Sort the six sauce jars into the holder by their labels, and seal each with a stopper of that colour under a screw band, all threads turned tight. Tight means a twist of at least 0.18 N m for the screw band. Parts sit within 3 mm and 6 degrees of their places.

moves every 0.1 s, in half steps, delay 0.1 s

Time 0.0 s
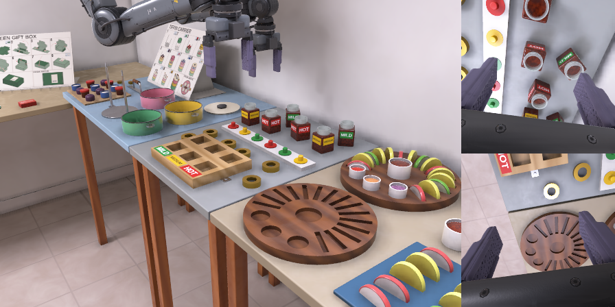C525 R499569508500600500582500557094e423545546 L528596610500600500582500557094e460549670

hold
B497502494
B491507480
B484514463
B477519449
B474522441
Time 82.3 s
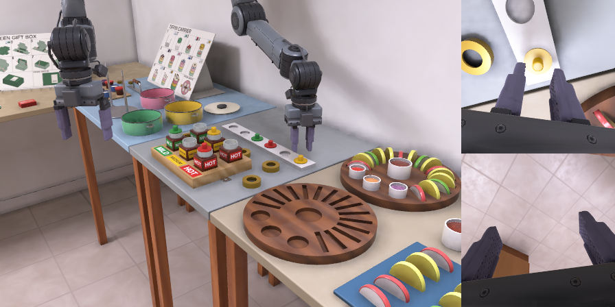C525 R415599483502600495598498483094e388554572 L549633533500600500599500511032e514552612

hold
L500514500
L499526502
L500528500
L501524498
L500522500
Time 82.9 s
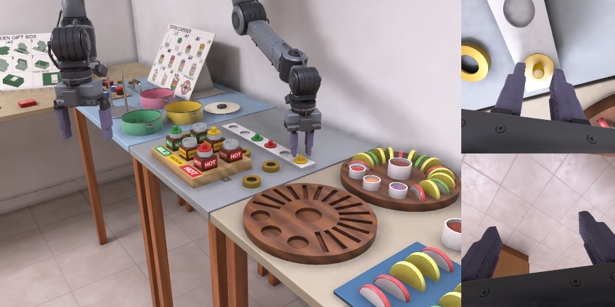C525 R415599483502600495598498483094e388554572 L549638533500600500599500511032e515550610

L499518502
L500510500
hold
hold
L500500500500500500468
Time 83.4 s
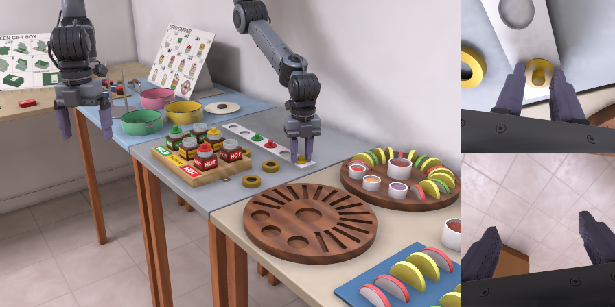C525 R415599483502600495598498483094e388554572 L549641533500600500599500511032e516549608

hold
L500500500
hold
hold
hold
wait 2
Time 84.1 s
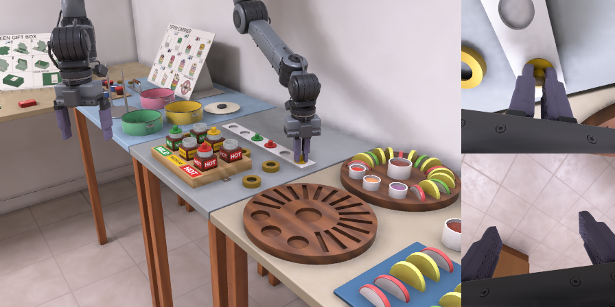C525 R415599483502600495598498483094e388554572 L549641533500600500599500511014e516550608

L500496500
L500474500
L494448501
L476432502
L450428504
L422442505500500500500
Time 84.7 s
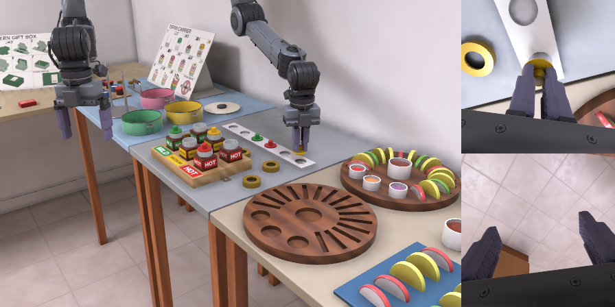C525 R415599483502600495598497483094e388554572 L545629533500600500599500511014e510554615

L405458505
L394472507
L392478506
L392482506
L392482506
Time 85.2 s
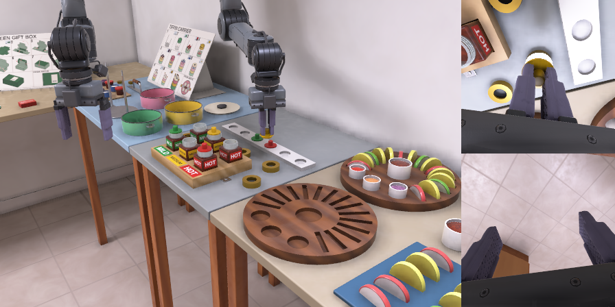C525 R415599483502600496598498483094e388554572 L518619534500600500599500511014e500558624

L394482507
L394482507
L395482505
L395482505
L394490507
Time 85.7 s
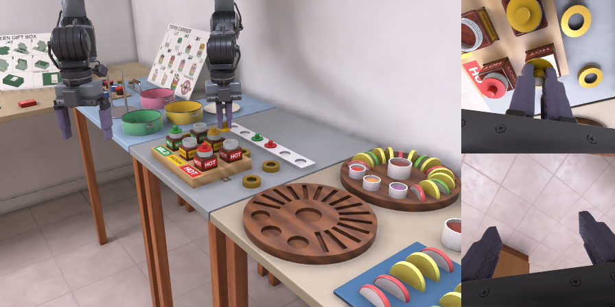C525 R415599483502600495598498483094e388554572 L488614536500600500599500511014e494559627

L399498506
L426514503
L457526501
L482520501
hold
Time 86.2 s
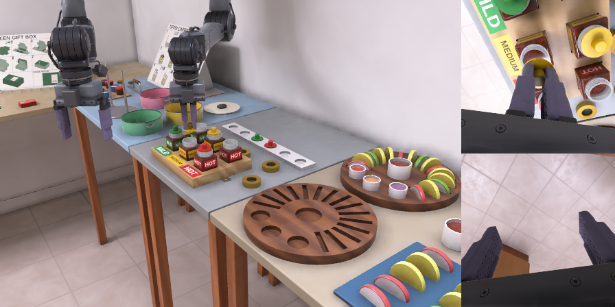C525 R415599483502600495598498483094e388554572 L468617537500600500599500511014e490558625

hold
hold
L500514500
L502530501
L502532501
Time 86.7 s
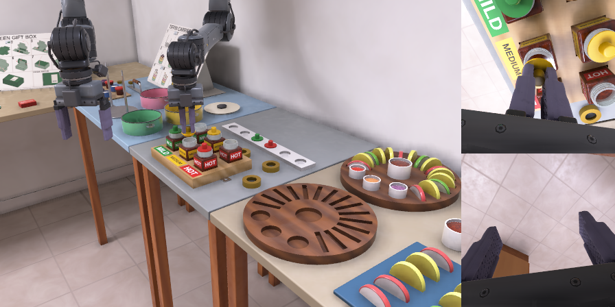C525 R415599483502600495598498483094e388554572 L468620537500600500599500511014e490558625

L500524500
hold
L500504500
hold
hold
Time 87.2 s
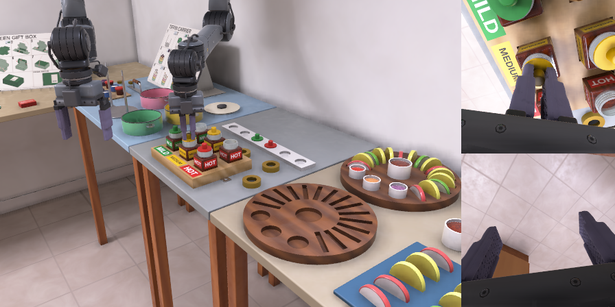C525 R415599483502600495598498483094e388554572 L468624537500600500599500511014e489558625

L500500500500500500518
hold
hold
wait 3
L500496500
L502474501
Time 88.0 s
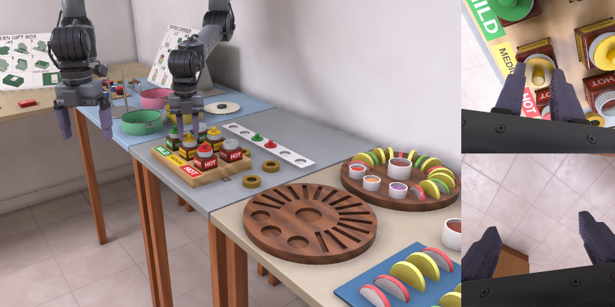C525 R415599483502600495598498483094e388554572 L468623537500600500599500511032e489558625

L505454504
L519450514
L539458528
L561480545
L573504556
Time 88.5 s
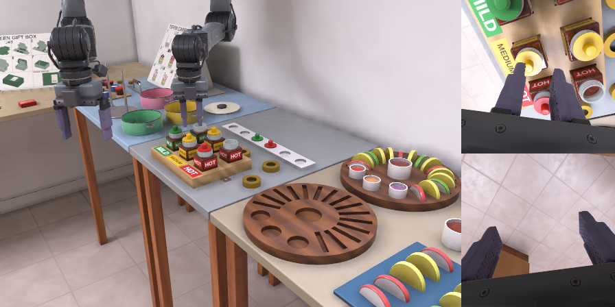C525 R415599483502600495598497483094e388554572 L474612542500600500599500511032e493560633

L579520562
L580526560
L581528559
L578528559
L578528559
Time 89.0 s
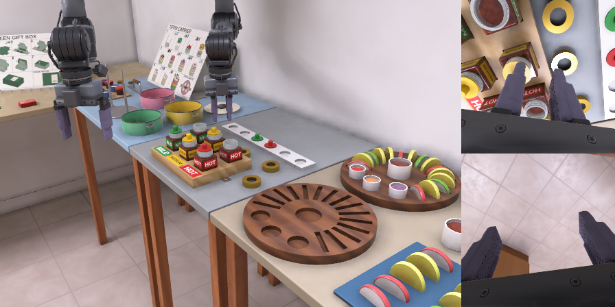C525 R415599483502600495598497483094e388554572 L496618559500600500599500511032e494561651

L578530559
L576536558
L570542553
L552546538
L531542522
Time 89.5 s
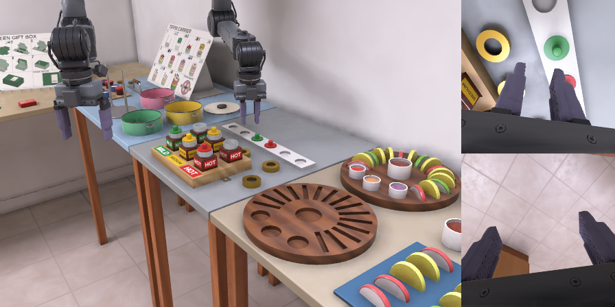C525 R415599483502600495598497483094e388554572 L517628574500600500599500511032e491560660

L513524509
L503508502
hold
hold
L500512500
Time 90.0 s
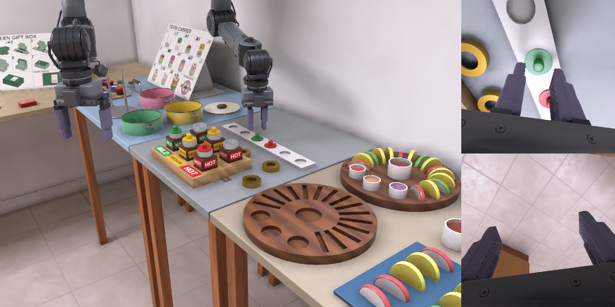C525 R415599483502600495598498483094e388554572 L519633576500600500599500511032e491560660

L500524503
L500526503
L500522500
L500520497
L500518500
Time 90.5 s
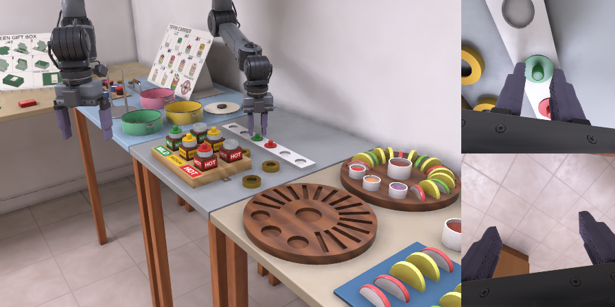C525 R415599483502600495598498483094e388554572 L519639576500600500599500511032e492560659

L499510502
hold
L500500500
L500500500500500500468
hold
L500500500
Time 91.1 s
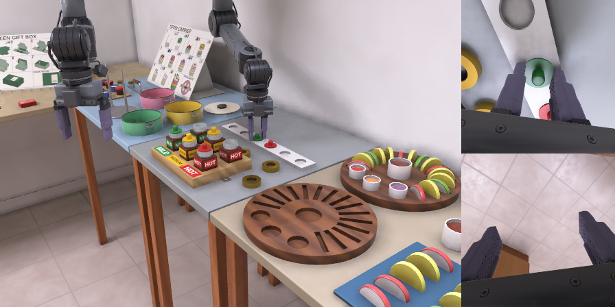C525 R415599483502600495598498483094e388554572 L519641576500600500599500511032e493560659

hold
hold
hold
L500496500
L500474500
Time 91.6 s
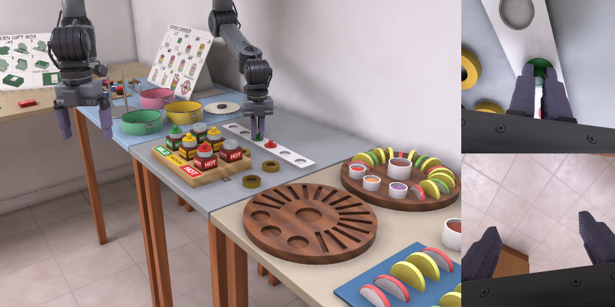C525 R415599483502600495598498483094e388554572 L519640576500600500599500511014e493560659

L496452499
L472440494
L445438487
L423446484
L410456481
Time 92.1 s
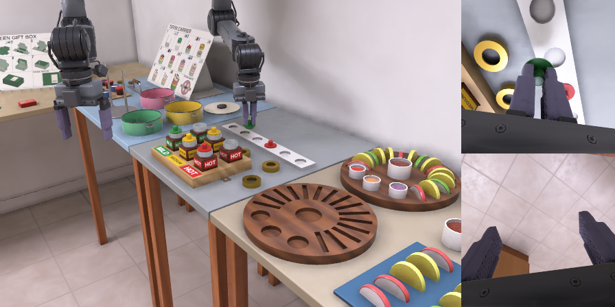C525 R415599483502600495598498483094e388554572 L508625574500600500599500511014e492560663

L401464480
L399468479
L399470479
L404474479
L423488484
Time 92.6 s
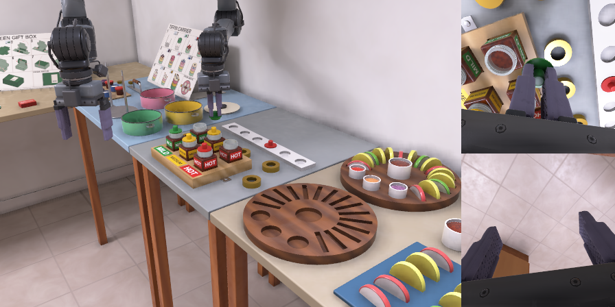C525 R415599483502600495598498483094e388554572 L481616568501600500599499511014e498561657

L447502488
L472506494
hold
L500500500
hold
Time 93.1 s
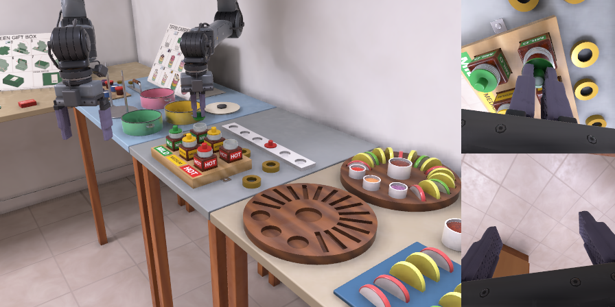C525 R415599483502600495598498483094e388554572 L474617567500600500599500511014e498561654

L500502500
L501516498
L501530498
L500530497
L500524500
L500514500
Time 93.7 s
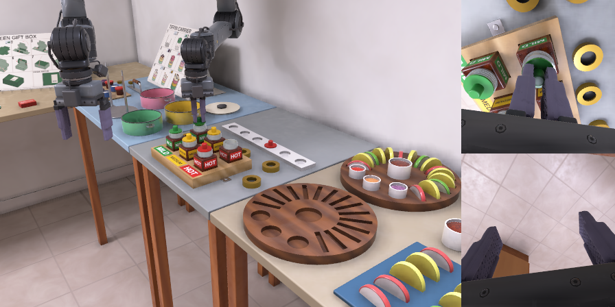C525 R415599483502600495598498483094e388554572 L474623566500600500599500511014e497561654

hold
hold
L500502500500500500518
hold
hold
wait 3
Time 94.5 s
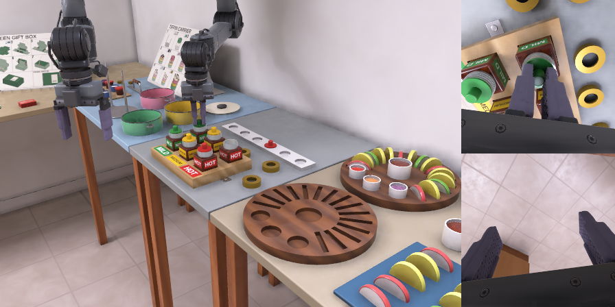C525 R415599483502600495598498483094e388554572 L474624566500600500599500511029e497561654

hold
hold
L500486500
L502462501
L516452499
L535456496
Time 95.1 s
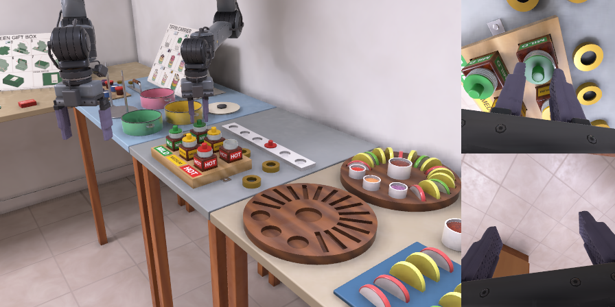C525 R415599483502600495598498483094e388554572 L474618566500600500599500511032e497561654

L559476494
L582506493
L595528492
L597538492
L597542492
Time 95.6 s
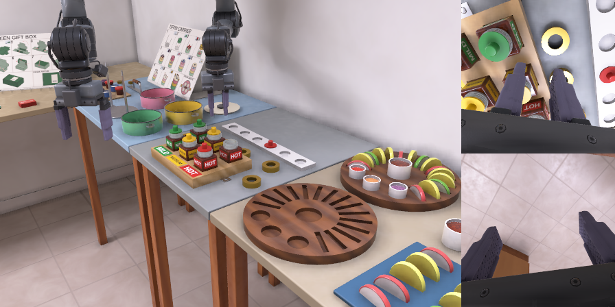C525 R415599483502600495598497483094e388554572 L495618565500600500599500511032e494561655

L596542491
L596542491
L596540491
L586536494
L569530493
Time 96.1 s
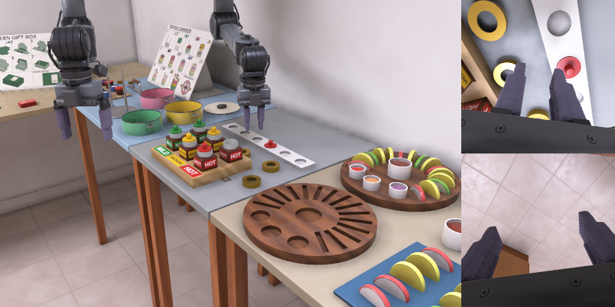C525 R415599483502600495598497483094e388554572 L521630562500600500599500511032e495561647

L545518496
L518506499
hold
hold
L500500500
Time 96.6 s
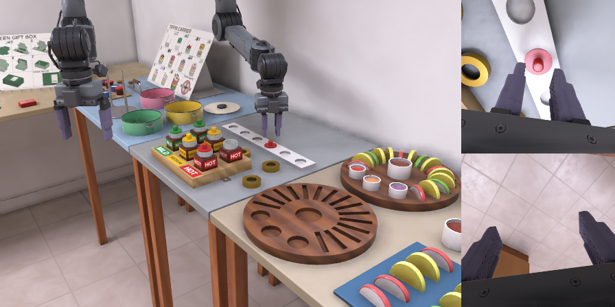C525 R415599483502600495598498483094e388554572 L529633562500600500599500511032e497561645

L500502500
L500512500
L500522503
L500526503
L500526500
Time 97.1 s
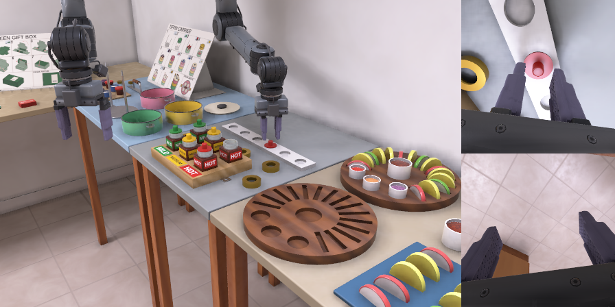C525 R415599483502600495598498483094e388554572 L529637562500600500599500511032e497561644

L500522500
L500518500
hold
L500502500
L500500500500500500468
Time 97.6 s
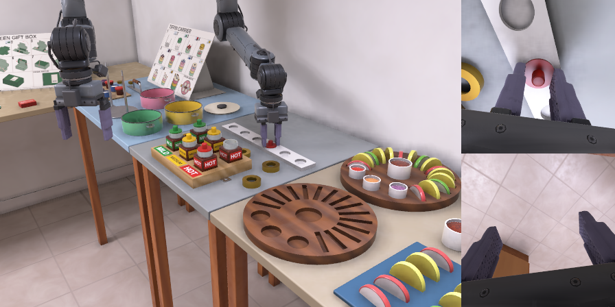C525 R415599483502600495598498483094e388554572 L529641562500600500599500511032e498561643

hold
hold
hold
hold
hold
L500496500
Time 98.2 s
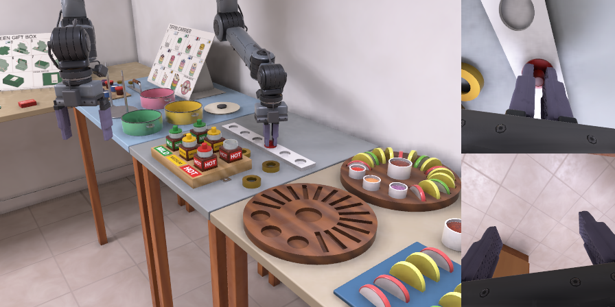C525 R415599483502600495598498483094e388554572 L529641562500600500599500511014e498561643

L500476500
L497454498
L483442483
L466438465
L447444447
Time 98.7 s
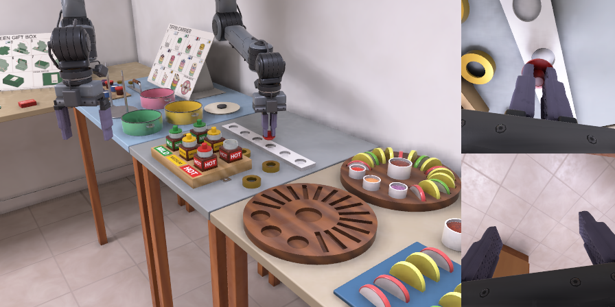C525 R415599483502600495598498483094e388554572 L525629558500600500599500511014e497561643

L436454439
L431460432
L431466432
L431470432
L433476436
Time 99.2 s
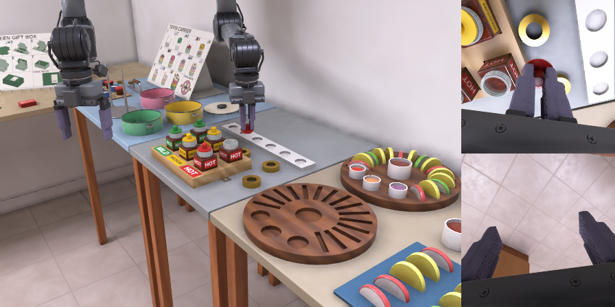C525 R415599483502600495598498483094e388554572 L507618540500600500599500511014e497560630

L446490448
L461502465
L481504481
hold
hold
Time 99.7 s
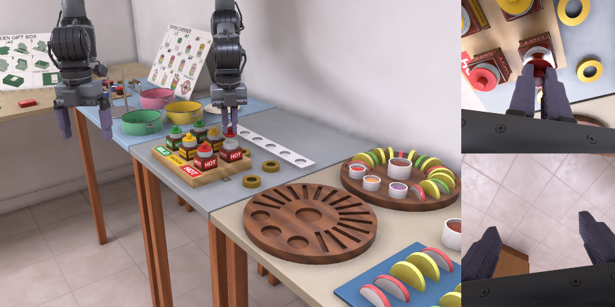C525 R415599483502600495598498483094e388554572 L498617531500600500599500511014e496558622

hold
hold
hold
L499516502
L499532502
L500532500
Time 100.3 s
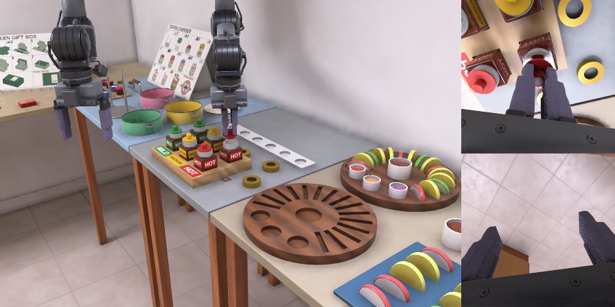C525 R415599483502600495598498483094e388554572 L498621532500600500599500511014e496558622

L500522500
L502512501
hold
hold
L500502500500500500518
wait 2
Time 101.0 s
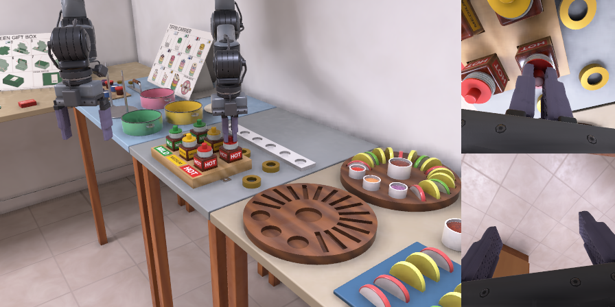C525 R415599483502600495598498483094e388554572 L498623532500600500599500511014e496558621

hold
hold
hold
L500496500
L500478500
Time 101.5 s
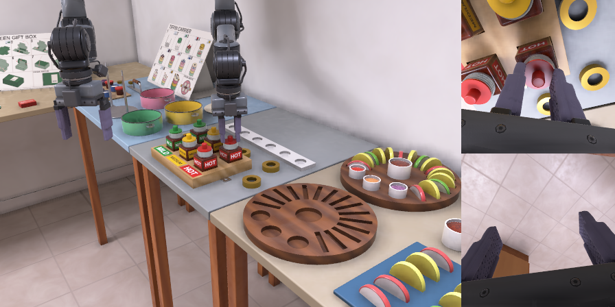C525 R415599483502600495598498483094e388554572 L498623532500600500599500511032e496558622

L500460500
L500452500
L500454500
L500472500
hold
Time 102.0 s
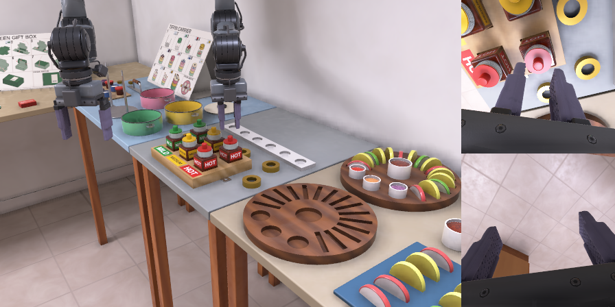C525 R415599483502600495598498483094e388554572 L498613532500600500599500511032e496558622

hold
hold
B501499500
B508494497
B520485493
B530478489
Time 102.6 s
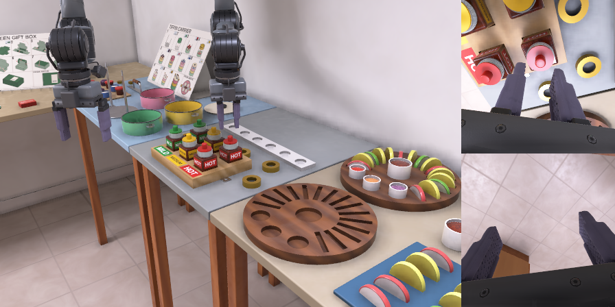C525 R412600480502600496598498482094e386554568 L496613527500600500599500510032e494558617

B532476488
B525481490
R502502504500500500500 B512491495
hold
hold
